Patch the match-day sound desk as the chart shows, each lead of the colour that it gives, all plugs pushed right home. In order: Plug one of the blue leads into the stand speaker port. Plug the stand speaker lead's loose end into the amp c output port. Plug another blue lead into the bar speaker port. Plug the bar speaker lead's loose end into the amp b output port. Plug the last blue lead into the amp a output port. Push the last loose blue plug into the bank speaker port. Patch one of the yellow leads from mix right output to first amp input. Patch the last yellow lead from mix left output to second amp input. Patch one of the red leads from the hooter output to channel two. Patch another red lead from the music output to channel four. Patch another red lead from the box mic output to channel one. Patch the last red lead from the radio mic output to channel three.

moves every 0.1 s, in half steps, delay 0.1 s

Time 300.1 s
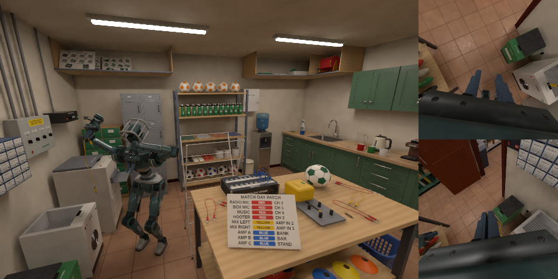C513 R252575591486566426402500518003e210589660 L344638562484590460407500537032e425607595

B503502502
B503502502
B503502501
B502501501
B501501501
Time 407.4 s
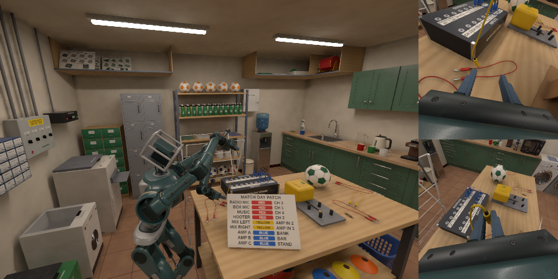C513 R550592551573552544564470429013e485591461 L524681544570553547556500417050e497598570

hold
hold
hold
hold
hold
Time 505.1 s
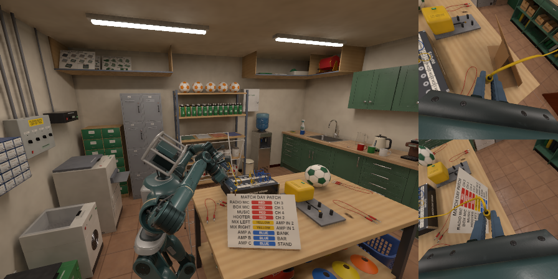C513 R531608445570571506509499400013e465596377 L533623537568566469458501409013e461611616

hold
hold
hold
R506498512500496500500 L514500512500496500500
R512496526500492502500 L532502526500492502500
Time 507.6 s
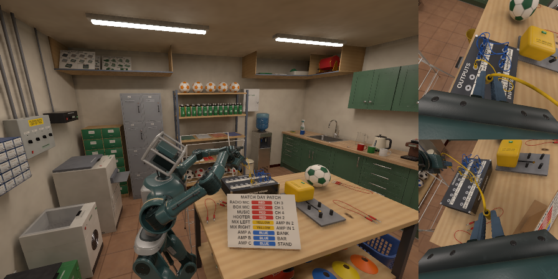C513 R550625535547573549572500431013e501597437 L586652629566570529540500408013e475622613

R503564580502482496500e515534554 L509558554502478496500
R501568574502486498500 L508560542502484496500
R499574570 L506564532502490498500
R499574560 L504562520
R500560544 L502550510
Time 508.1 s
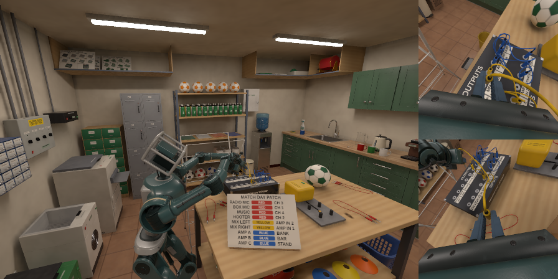C513 R550644555543572555579500439013e504608452 L588669640563568538552501414013e478628612

R500538526 L500532504
R498518510 L498514500
R498506502 L498504500
L500500500
hold
hold
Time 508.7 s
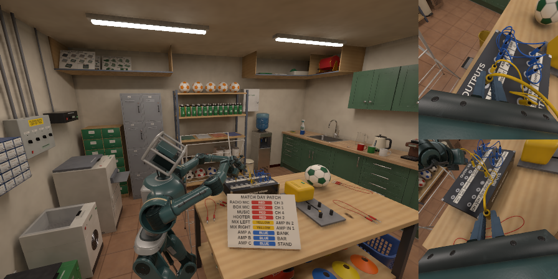C513 R550649559543572555579500439013e505610456 L588673640563568538551501414013e479629612

hold
hold
hold
R498500498 L498500498
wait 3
L502508500496500502500
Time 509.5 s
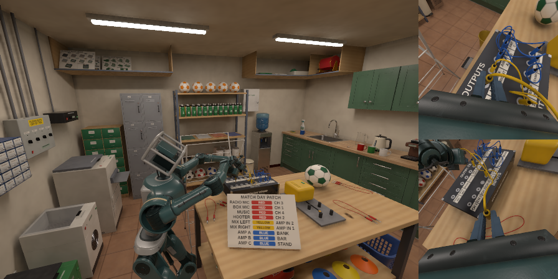C513 R549649558543572555579500439013e505610455 L588673640563568538551501414013e478629612

L504516500494500506500
L506520500494500508500
L506520502494500506500
L504516500496500504500
L500514500
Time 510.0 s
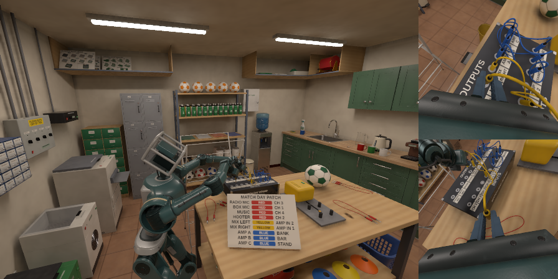C513 R549649558543572555579500439013e505610455 L589678640559573534551499414013e482631609

L500514500
L500512500
L500508500
hold
hold
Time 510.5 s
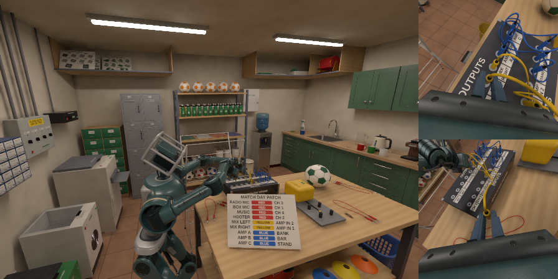C513 R549649558543572555579500439013e505610455 L589681640559573534551499414013e483632609

hold
L500508500
L500516500
L500520500
L502524502
L504528502
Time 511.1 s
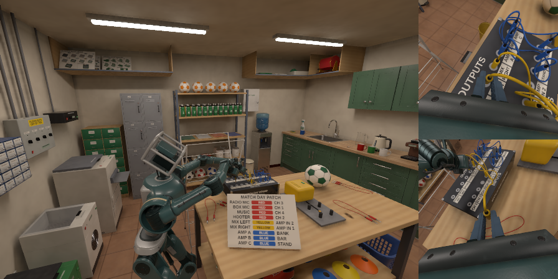C513 R549649558543571555579500439013e505610455 L589683640559573535551499414013e483634609

L504528502
L506534504
L506538504
L506530504
L506532504
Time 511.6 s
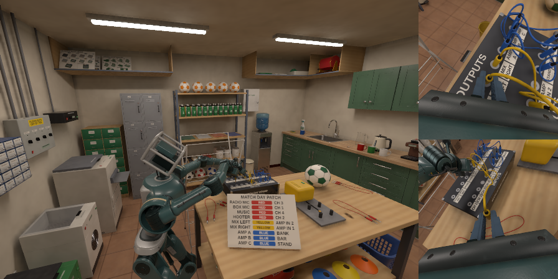C513 R549649558543571555579500439013e505610455 L589686640559573535552499414013e484635608

hold
hold
hold
L502516502
L498504500500500502514
L498502500
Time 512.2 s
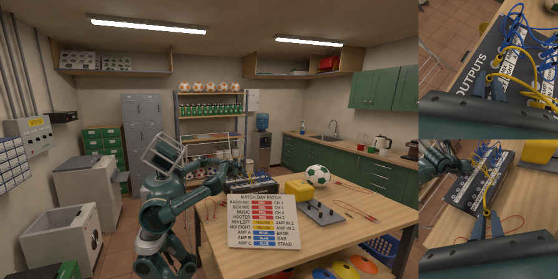C513 R549649558543571555579500439013e505610455 L589686640559573535552499414013e483635609

hold
hold
L500498498
L492490498
L478478498
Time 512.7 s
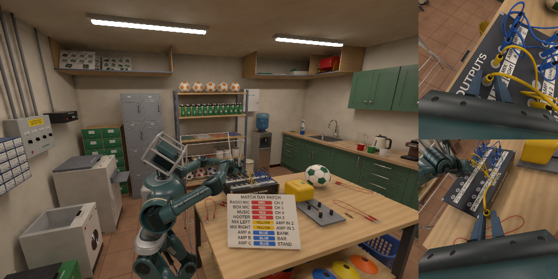C513 R549649558543572555579500439013e505610455 L589686640559573535552499414027e482634610

L460462496
L448448493
L440442489498500504500
L436440481494502510503e444474525
L434442465486504524500
